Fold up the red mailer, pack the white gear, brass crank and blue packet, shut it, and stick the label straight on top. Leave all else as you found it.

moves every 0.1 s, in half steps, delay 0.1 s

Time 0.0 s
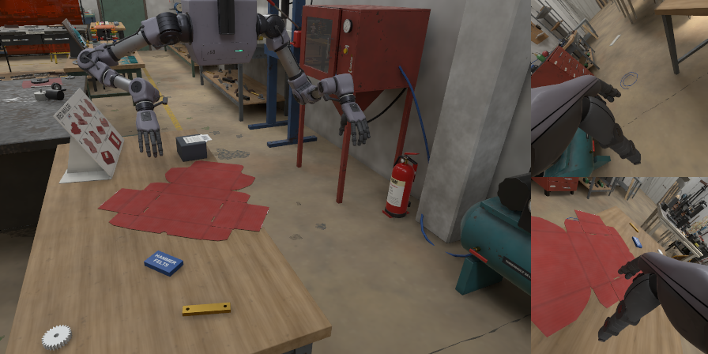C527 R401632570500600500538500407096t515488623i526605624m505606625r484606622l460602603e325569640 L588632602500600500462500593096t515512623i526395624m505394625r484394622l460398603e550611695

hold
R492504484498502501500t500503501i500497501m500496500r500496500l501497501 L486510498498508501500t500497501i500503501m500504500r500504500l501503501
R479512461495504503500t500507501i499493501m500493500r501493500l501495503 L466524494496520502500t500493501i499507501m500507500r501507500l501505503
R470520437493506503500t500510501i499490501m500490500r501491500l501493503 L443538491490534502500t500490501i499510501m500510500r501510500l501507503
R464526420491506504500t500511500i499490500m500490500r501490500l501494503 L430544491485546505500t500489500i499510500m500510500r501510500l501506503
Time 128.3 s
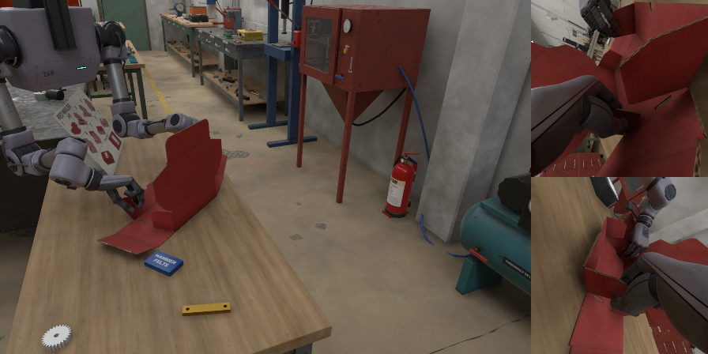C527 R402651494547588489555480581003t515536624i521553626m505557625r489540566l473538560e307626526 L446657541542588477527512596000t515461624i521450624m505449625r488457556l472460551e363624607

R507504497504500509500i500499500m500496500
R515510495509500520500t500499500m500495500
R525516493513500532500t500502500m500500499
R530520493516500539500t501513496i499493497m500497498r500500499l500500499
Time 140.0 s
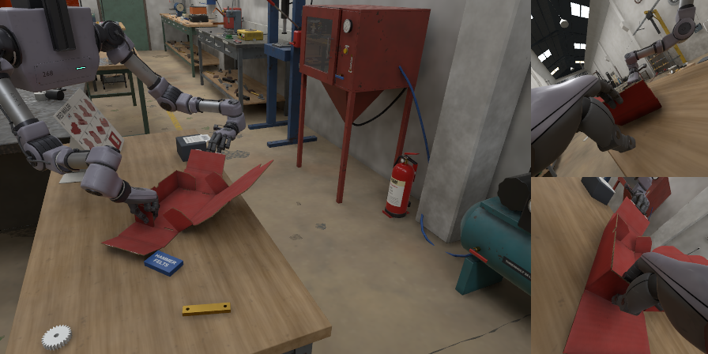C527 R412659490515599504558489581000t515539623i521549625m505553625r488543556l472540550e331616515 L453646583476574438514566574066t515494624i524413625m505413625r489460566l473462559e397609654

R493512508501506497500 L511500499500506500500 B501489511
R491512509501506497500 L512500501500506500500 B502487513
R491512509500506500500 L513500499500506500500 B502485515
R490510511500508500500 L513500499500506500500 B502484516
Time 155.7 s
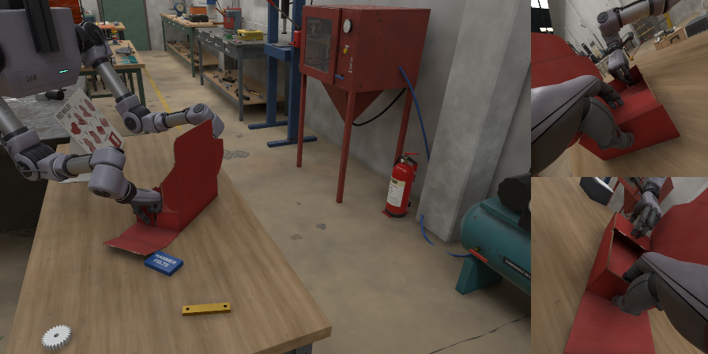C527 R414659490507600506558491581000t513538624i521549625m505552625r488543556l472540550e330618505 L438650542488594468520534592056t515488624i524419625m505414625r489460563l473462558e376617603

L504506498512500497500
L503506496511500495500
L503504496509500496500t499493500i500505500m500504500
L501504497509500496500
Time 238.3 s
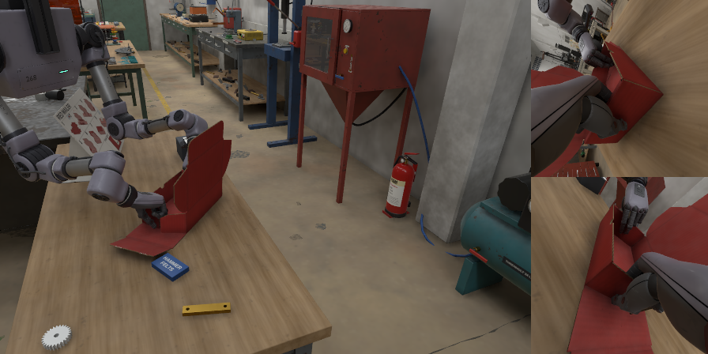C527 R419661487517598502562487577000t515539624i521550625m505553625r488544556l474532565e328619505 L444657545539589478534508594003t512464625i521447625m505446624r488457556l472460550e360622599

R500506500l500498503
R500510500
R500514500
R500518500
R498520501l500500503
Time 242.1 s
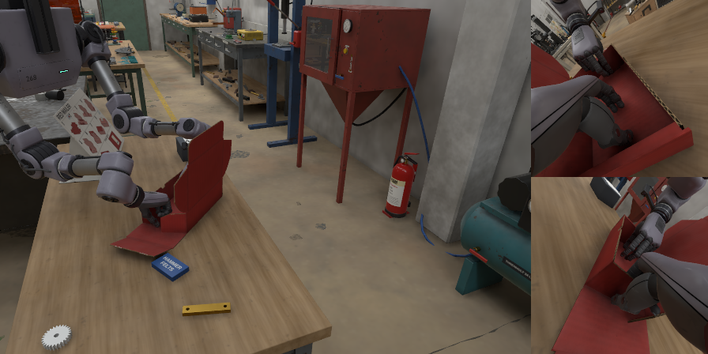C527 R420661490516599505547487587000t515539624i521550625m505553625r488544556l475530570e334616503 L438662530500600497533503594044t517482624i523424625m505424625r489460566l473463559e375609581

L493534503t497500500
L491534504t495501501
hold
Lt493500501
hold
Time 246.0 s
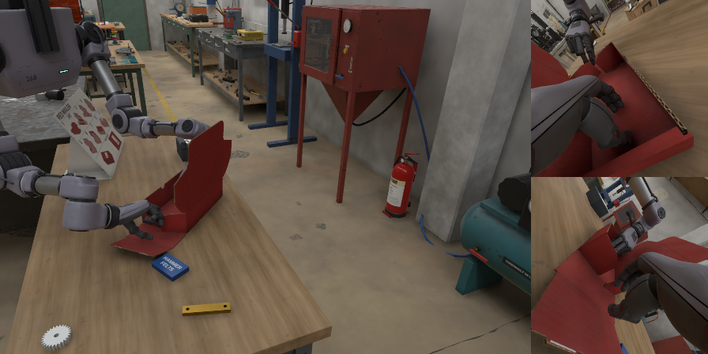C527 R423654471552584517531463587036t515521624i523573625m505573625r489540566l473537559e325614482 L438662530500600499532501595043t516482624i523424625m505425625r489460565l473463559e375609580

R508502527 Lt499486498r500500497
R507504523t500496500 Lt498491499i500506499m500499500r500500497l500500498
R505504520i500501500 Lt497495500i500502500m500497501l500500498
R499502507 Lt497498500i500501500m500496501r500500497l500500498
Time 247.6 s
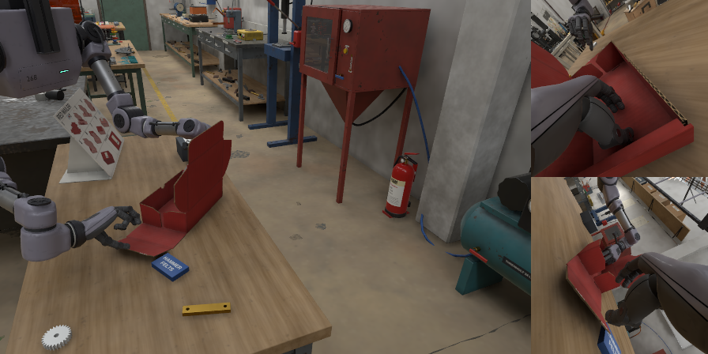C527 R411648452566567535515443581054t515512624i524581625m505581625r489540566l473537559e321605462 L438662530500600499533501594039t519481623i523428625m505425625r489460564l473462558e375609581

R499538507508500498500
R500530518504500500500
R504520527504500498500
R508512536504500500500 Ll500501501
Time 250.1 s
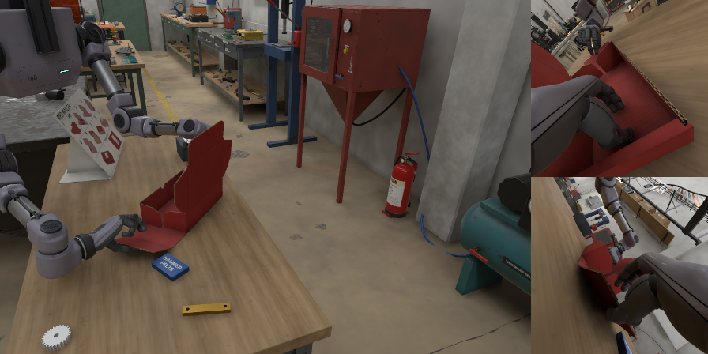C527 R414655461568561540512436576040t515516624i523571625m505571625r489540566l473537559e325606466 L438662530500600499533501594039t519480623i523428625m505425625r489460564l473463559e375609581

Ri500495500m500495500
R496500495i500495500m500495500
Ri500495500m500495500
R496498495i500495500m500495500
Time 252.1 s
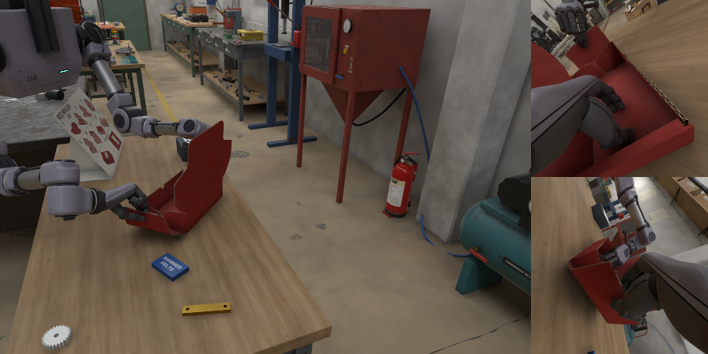C527 R418639471559579515519468593000t515532623i520545624m505545623r488541559l473538554e319616481 L438662530500600499533501594040t519481623i523428625m505425625r489460564l473463559e375609581

R517474556477500508500t503525491m500489494r500501498l500501498
R517482554481500507500
R514490549487500506500
R513496547491498504500t504526491m500489493r500501499l500501499
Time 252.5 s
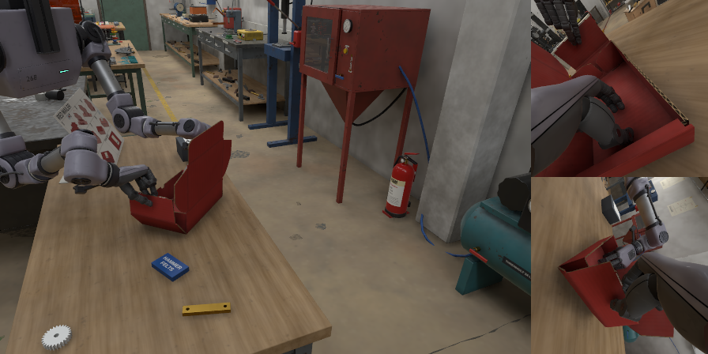C527 R422634481555584502521484597000t514531623i520544623m505544624r488542556l473539552e327618495 L438662530500600499533501594040t519481623i523428625m505425625r489460564l473463559e375609581

R511500543491498504500
R507504530
hold
hold
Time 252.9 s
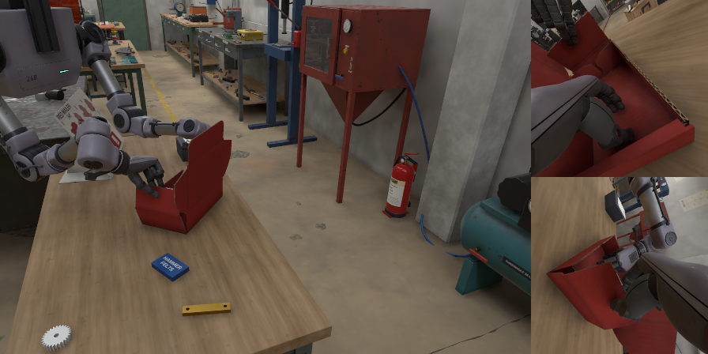C527 R424632488553585497521490597000t514531623i520544623m505544624r488543556l472540551e331618503 L438662530500600499533501594039t519480623i523428625m505425625r489460564l473463559e375609581

hold
R496510495506496499500t504520493i499492496m500491494
R493508486508496498500t501507498i500497499m500497498
R489508476512498497500t500499500i500501500m500501500
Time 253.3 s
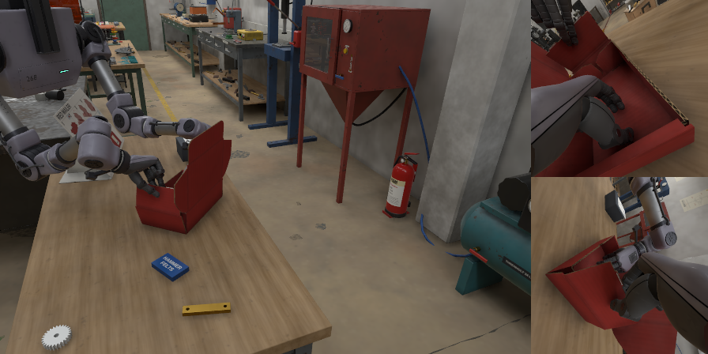C527 R424632487553584498521489597000t514531623i520544624m505545624r488543556l472540551e330618500 L438662530500600499533501594039t519481623i523428625m505425625r489460564l473463559e375609581

R489506472515498495500
R487502468515498495500t500499500
R486500465514498496500t500499500i500501501m500501500
R486498465514500496500t500498500i500503501m500503500
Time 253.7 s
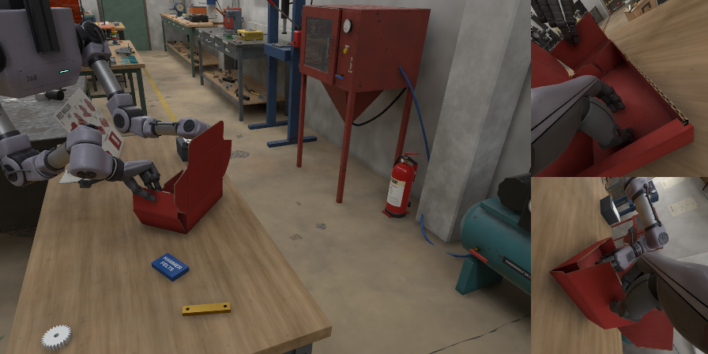C527 R422632482556583506520480596002t514528624i520546624m505546624r488543556l472540551e325618490 L438662530500600499533501594039t519480623i523428625m505425625r489460564l473463559e375609581

R485498463514500496500t500495500i501509501m500509500r500499503l500499502
R484496461514500496500t501491500i501516502m500516501r500499505l500499504
R481496460514500496500t501490500i502518501m500518501r500499505l500498506
R481498460514500496500t501491501i502517501m500517501r500499506l500499505
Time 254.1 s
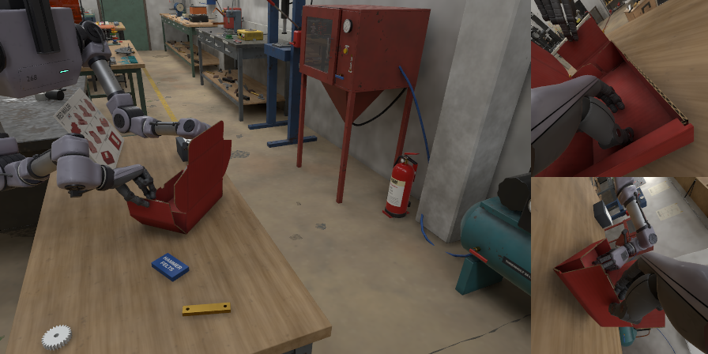C527 R420631474559580514519470594022t515521624i521558626m505559625r488542559l473539554e320616479 L438662530500600499533501594039t519480623i523428625m505425625r489460564l473463559e375609581

R480500458514500496500t500491501i501514500m500514501r500499505l500499504
R481498456512500497500t500491500i501513499m500512500r500499504
R481498454512500497500t500490500i501512500m500511500
R481500451511500495500t500489500i501511500m500511500
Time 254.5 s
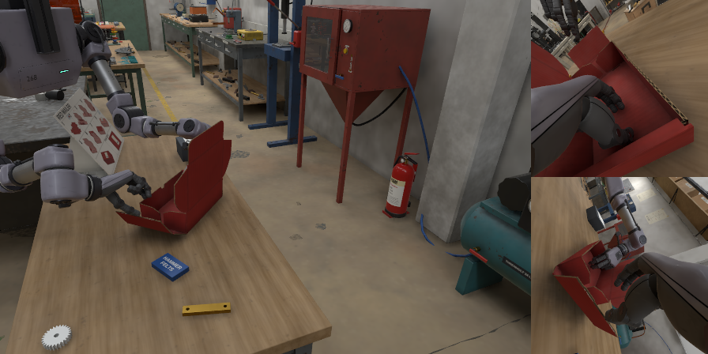C527 R417631466561577521518461590052t515510624i523577625m505577626r489540565l473537559e315612470 L438662530500600499533501594039t519480623i523428625m505425625r489460564l473463559e375609581

R480504452512500497500i501509500m500509500
R479510455513502499500t500496500
R479518455515506499500t500500499i500502500
R479524455516512501500t500502500
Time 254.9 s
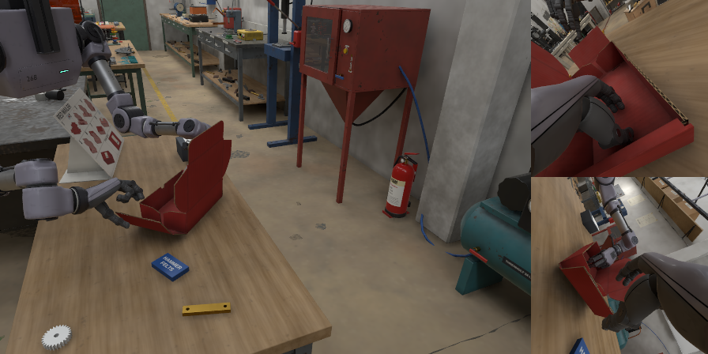C527 R413632457563573527518453586072t515500624i524587625m505587625r489540566l473537559e313608463 L438662530500600499533501594039t519480623i523428625m505425625r489460564l473463559e375609581

R479528459515514504500t500503500
R480534467515514504500
R485538478516510501500t500503500
R491540491516506497500t500503500
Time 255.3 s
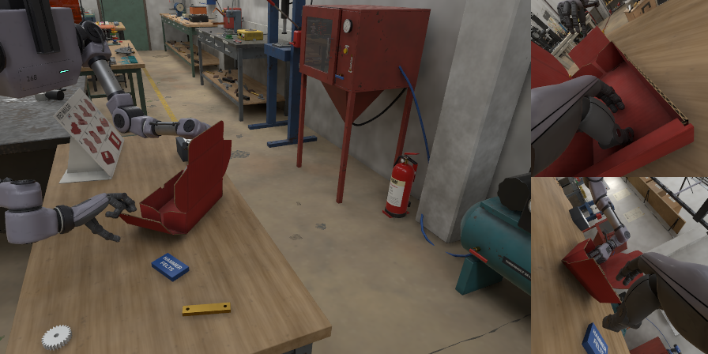C527 R410637449564571529526444578069t515503624i524587626m505587625r489540566l473537559e310607460 L438662530500600499533501594039t519480623i523428625m505425625r489460564l473463559e375609581

R496540500517502494500
R497538504514500496500
R500532504512500497500
R497518504
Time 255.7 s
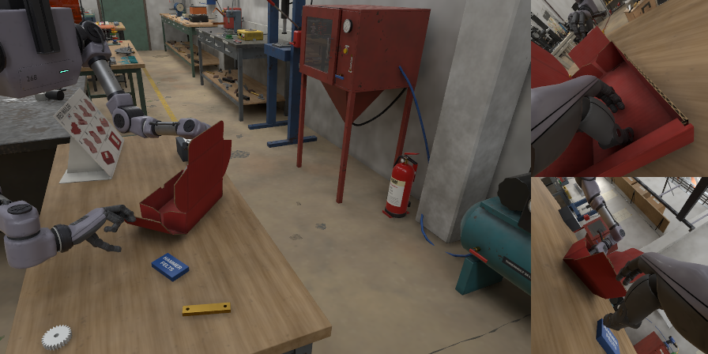C527 R410645449567565536525434571066t515506624i524587626m505587625r489540566l473537559e315606461 L438662530500600499533501594039t519480623i523428625m505425625r489460564l473463559e375609581

R496508502
hold
hold
R496500502
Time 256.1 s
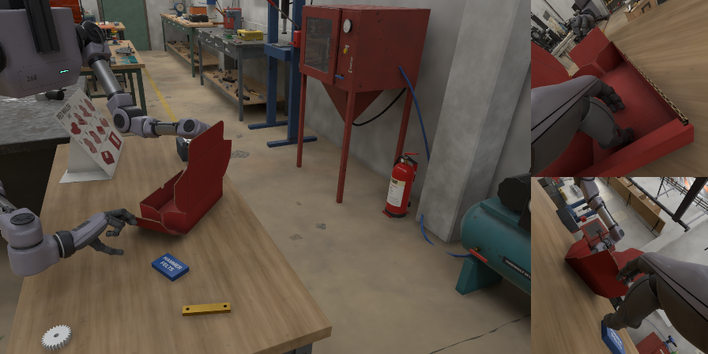C527 R410646450568564537525433570066t515506624i524587626m505587625r489540566l473537559e315606461 L438662530500600499533501594039t519480623i523428625m505425625r489460564l473463559e375609581

R499502507
R503504521504500500500
R507506534508500498500
R511504548512500497500
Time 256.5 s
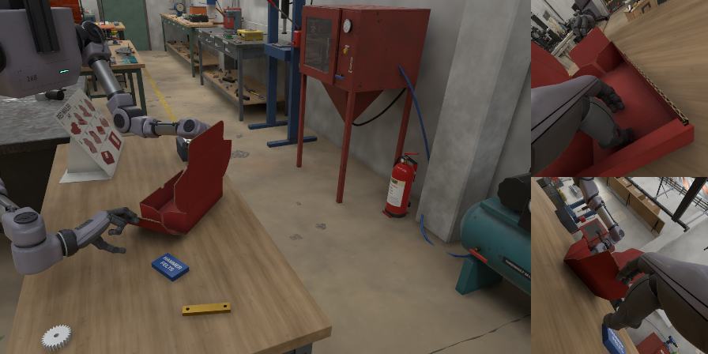C527 R412647454568562539524431568066t515506624i524587626m505587625r489540566l473537559e315607463 L438662530500600499533501594039t519480623i523428625m505425625r489460564l473463559e375609581

R513500556515500495500
R516496561515500495500
R518492562515500495500
R518490562512500497500
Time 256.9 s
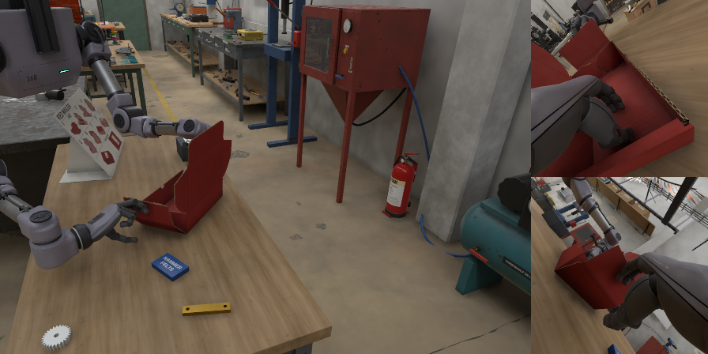C527 R416646466570555545522423560066t515506624i524587626m505588625r489540566l473537559e315612469 L438662530500600499533501594039t519480623i523428625m505425625r489460564l473463559e375609581

R517490560509500496500
R515492559507500497500
R516492559505500497500
R516496559i500502500
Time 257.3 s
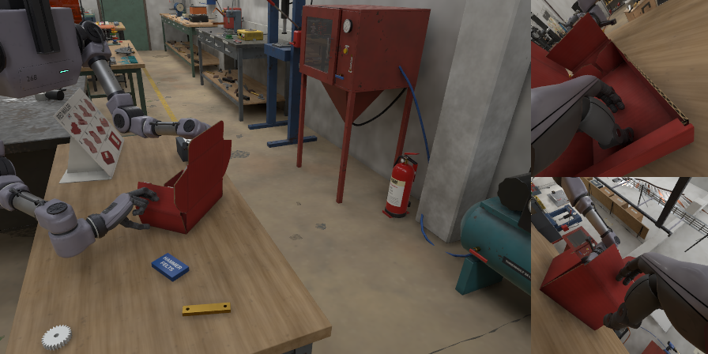C527 R420643479572551548520419556066t515506624i524586626m505588625r489540566l473537559e315616477 L438662530500600499533501594039t519481623i523428625m505425625r489460564l473463559e375609581

R516502557496500502500
R513512551477500508500
R511520548458500515500
R507524534449500518500i500501499
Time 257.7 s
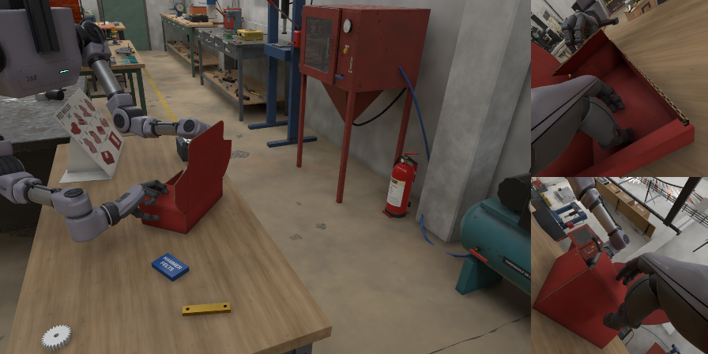C527 R424645489569561540524430567067t515506624i524588626m505588625r489540566l473537559e316620486 L438662530500600499533501594040t519481623i523428625m505425625r489460564l473463559e375609581

R503524521449500518500
R500518509466500512500
Ri500499500
hold
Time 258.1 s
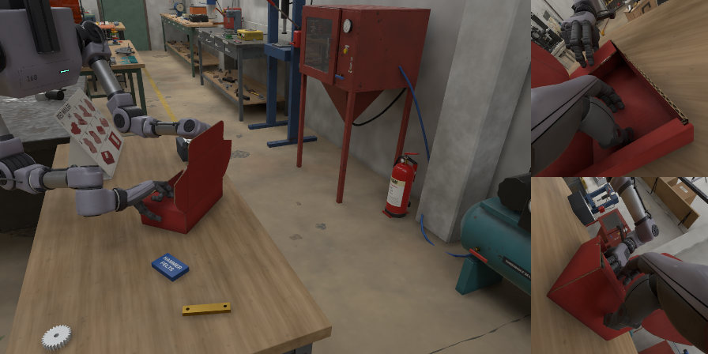C527 R425649492563574524529449581067t515506624i524589625m505588625r489540566l473537559e318621494 L438662530500600499533501594039t519480623i523428625m505425625r489460564l473463559e375609581

hold
R496504500495500503500t500502500i500497501m500498500
R496506500493500503500t500505500m500495500
R496506500491500504500t500505500i500498501m500495500
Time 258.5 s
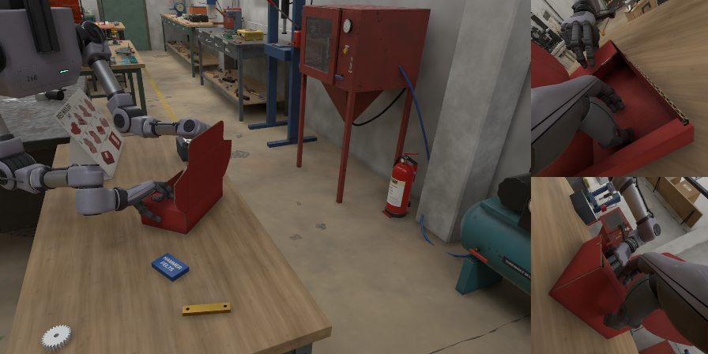C527 R425649492562575522529452582064t515508624i524588625m505586625r489540566l473537559e318621495 L438662530500600499533501594039t519480623i523428625m505425625r489460564l473463559e375609581

R497506499491500504500t500505500i500499500m500495500
R497504499491500504500t500505500i500499500m500495500
R497504499490500502500t500504500i500501500m500495500
R497506499490502502500t500504500i500501500m500495500
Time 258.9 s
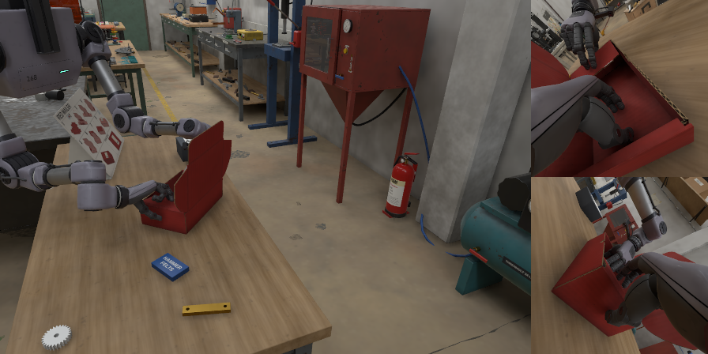C527 R425650491560578517530457585055t515514624i524589625m505580626r489540566l473537559e320622497 L438662530500600499533501594039t519480623i523428625m505425625r489460564l473463559e375609581

R496506500491502504500t500504500m500499500
R496506502491500504500
R496506502491500504500t500499500i500499500m500499499
R496506502491500504500t500506499i500496500m500495499r500500499
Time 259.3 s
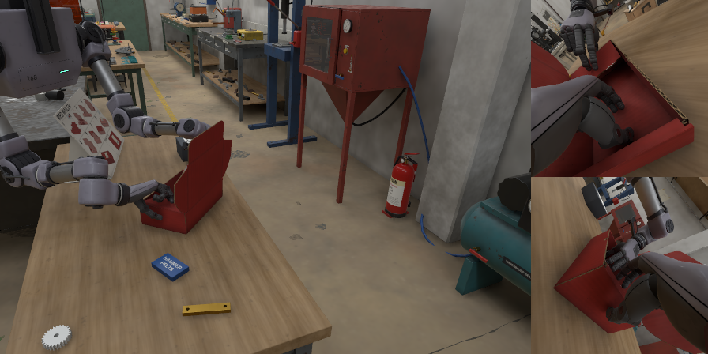C527 R425650491559580512532464588053t515516624i524589625m505579625r489540566l473537559e320622500 L438662530500600499533501594039t519480623i523428625m505425625r489460564l473463559e375609581

R496506500491500504500l500501499
R497506499490500502500r500500498
R497506499490500502500i500497500m500495499l500500499
R496506502493500503500t501505500i500497500m500495499l500500499
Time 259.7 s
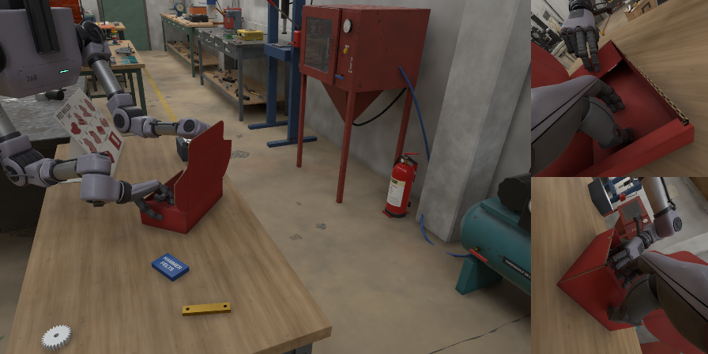C527 R425651491557582507532470590048t515519624i524586625m505577625r489540564l473538558e322622502 L438662530500600499533501594039t519480623i523428625m505425625r489460564l473463559e375609581

R496506500495500503500t501505500i500497500m500495499
R495506498495500503500
R495506498495500503500t501506499i500498500m500495499
R497508499495500503500i500498500
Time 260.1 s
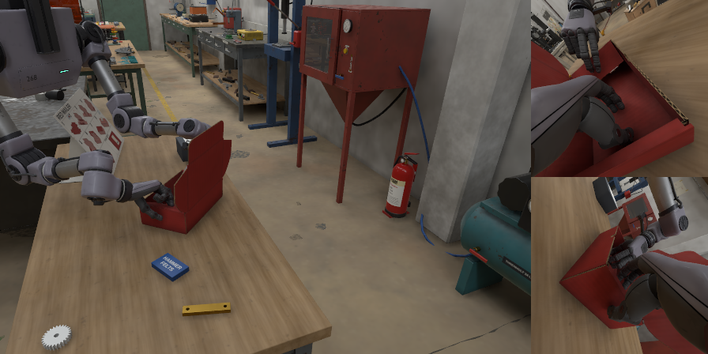C527 R425652491556583503533474591044t515521624i524584625m505575625r489540564l473538557e322622504 L438662530500600499533501594039t519480623i523428625m505425625r489460564l473463559e375609581

R497508499496500502500i500497500m500495499
R495506498496500502500t501505500m500494500
R495506498496500502500t501506499i500497500m500494499r500500499
R495508498496500502500t501508499i500497500m500494499l500500499
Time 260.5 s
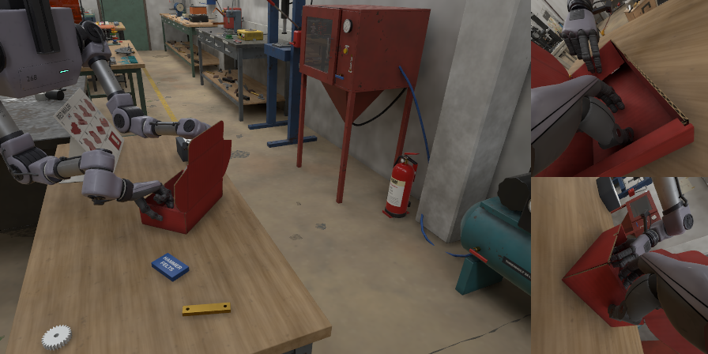C527 R425653490555584501533477592039t514523624i524581625m505573625r489540563l473538557e323621504 L438662530500600499533501594039t519480623i523428625m505425625r489460564l473463559e375609581

R495508498496500502500t502509499i500496500m500493498
R495508498495500503500t502509499i500496500m500492498
Rt502510498i500496499m500492498r500501499
R496508500496500502500t502511498i500495499m500491498l500500499
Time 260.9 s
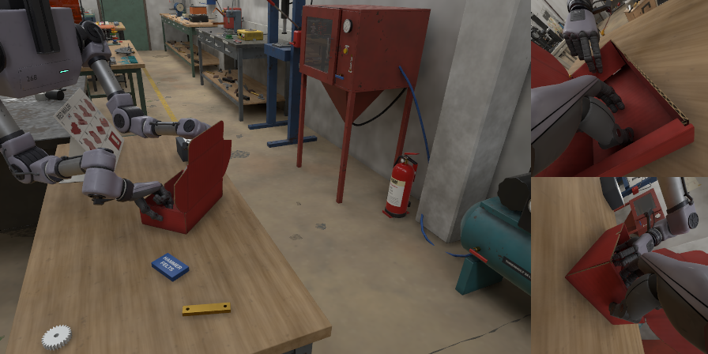C527 R425653490554584498533481592031t514527623i523576625m505570625r489541562l473538556e323621505 L438662530500600499533501594039t519480623i523428625m505425625r489460564l473463559e375609581

R496508500496500502500t502512498i500496500m500491498
R496508500t502513498i500496500m500491498r500500499
R496508500499500503500t503514497i500496500m500490497
R496508500t503515496i500495499m500489497l500501499
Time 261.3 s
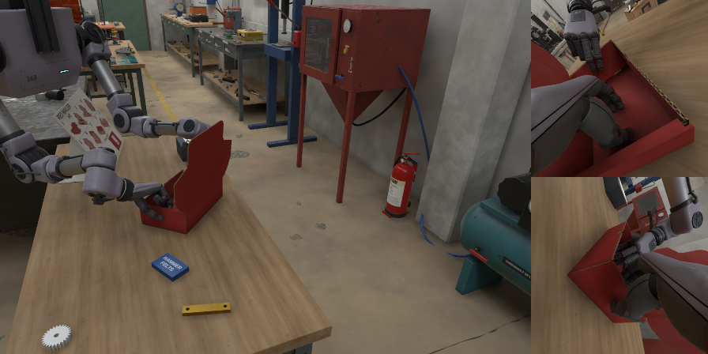C527 R425654489553585496533483593023t514531623i523572625m505567625r489541561l473538555e324621506 L438662530500600499533501594040t519481623i523428625m505425625r489460564l473463559e375609581

R496508500498500501500t504515496i500494499m500488496r500500499
R496510500t504516495i500495499m500488496
Rt504516495i500495499m500488496
R495508503501500502500t504517494i500496499m500488495
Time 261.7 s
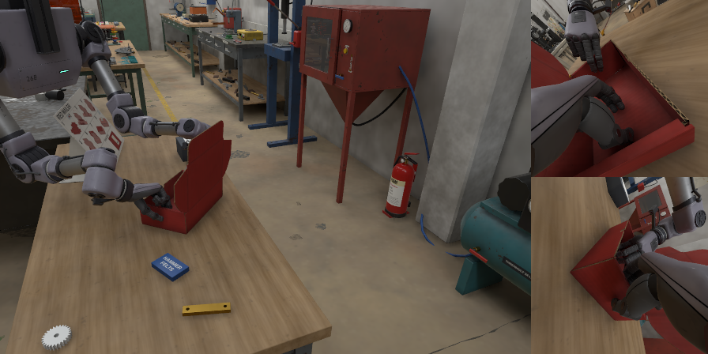C527 R425654488553585495533485593015t514534622i522566624m505564625r488541560l473539555e324621506 L438662530500600499533501594040t519481623i523428625m505425625r489460564l473463559e375609581

R495510503499500503500t504518494i500496499m500487495r500500499
R496510500t505519494i500495499m500486494l500500499
R493512499t505520493i500494499m500485494
R492512497498500501500t505521493
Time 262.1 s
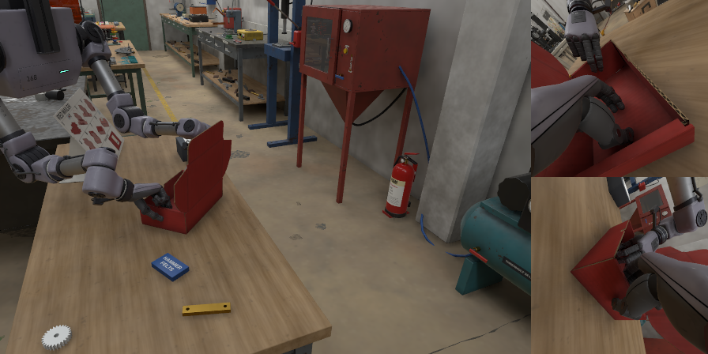C527 R424654488552585494533486593014t514535622i522566624m505564625r488541559l473539554e324621506 L438662530500600499533501594040t519481623i523428625m505425625r489460564l473463559e375609581

R491512495t505521492i499493498m500484493r500501499
R490514494i499492497m500482492
R489514492t505522491i499491497
R489514492499500503500
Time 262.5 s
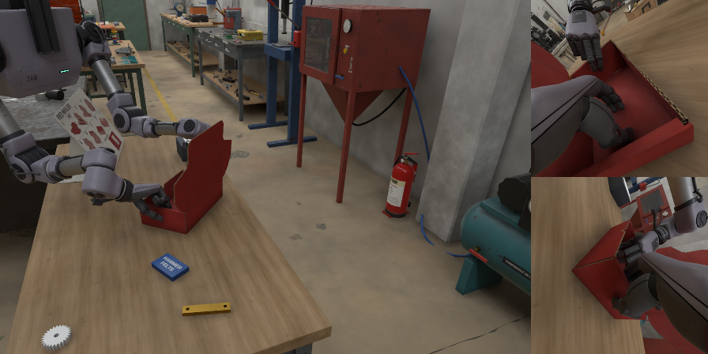C527 R424654488553585494533486593013t514537622i522566624m505564625r488542559l473539554e323621505 L439662530500600499533501594039t519480623i523427625m505425625r489460564l473463559e375609581

R489514492t506523490i499490497m500480491l500501499
hold
R489514492t506524489i499488497m500479490r500500499
hold
Rt506526488i499487496m500478489l500500499
hold
R489514492497502504500t506527487i499486496m500477489
Rt507528486i499485495m500476488r500501499
hold
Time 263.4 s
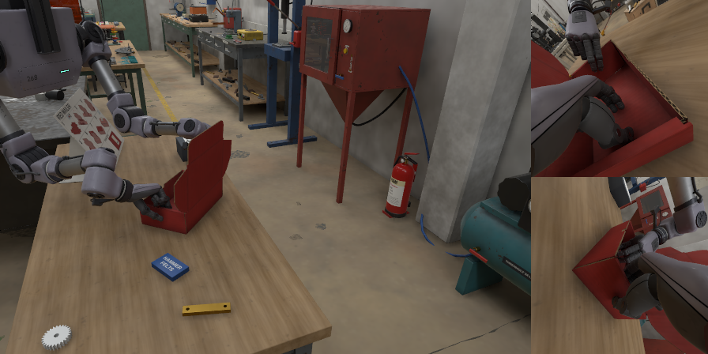C527 R424654487553585493533487593013t514537622i522567624m505565625r488542558l472540552e323621505 L439662530500600499533501594039t519480623i523427625m505425625r489460564l473463559e375609581

Rt507530485i499484495m500475487
hold
Rt507531483i499483494r500500499l500500499
R491510491
R491506491
R493502490
R493500490t507531484m500474486l500501500
